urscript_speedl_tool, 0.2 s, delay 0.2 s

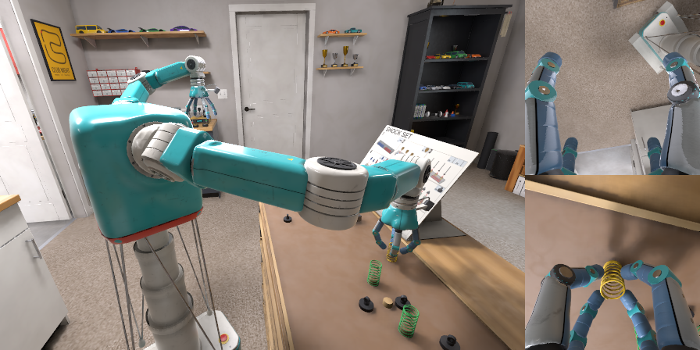R 325 419 509, 0 100 -1, -45 -1 -89, 29, tips 0 -21 123, 21 0 122, 0 21 123, -22 0 122. L -293 148 1152, -1 100 -1, 61 0 -79, 126, tips 0 73 123, 73 0 123, 0 -73 123, -73 0 123. Base. Camera 1327, -1 37 93, 100 4 0

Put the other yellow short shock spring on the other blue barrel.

speedl(in_tool([0.000, 0.000, 0.000, 0.00, 0.00, 0.00]), a=5) # right
rq_move(212) # right
set_thumb([0.000, 0.000, 0.000]) # right
set_index([-0.006, 0.000, -0.006]) # right
set_middle([0.000, -0.005, -0.005]) # right
set_ring([0.000, 0.000, 0.000]) # right
speedl(in_tool([0.000, 0.000, 0.000, 0.00, 0.00, 0.00]), a=5) # left
rq_move(0) # left
set_thumb([0.000, 0.000, 0.000]) # left
set_index([0.000, 0.000, 0.000]) # left
set_middle([0.000, 0.000, 0.000]) # left
set_ring([0.000, 0.000, 0.000]) # left
set_base([0.000, 0.000, 0.00])
